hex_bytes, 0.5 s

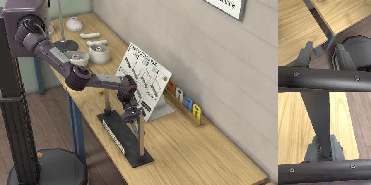R 9 1256 1486, 36 63 -69, -89 0 -46, 19. L -556 1254 2218, 63 77 -10, -15 0 -99, 44. Base. Camera 1430, 0 56 83, 100 0 0

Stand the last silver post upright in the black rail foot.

6DB7F68F0800800800FEE80080080080080080098E800800800
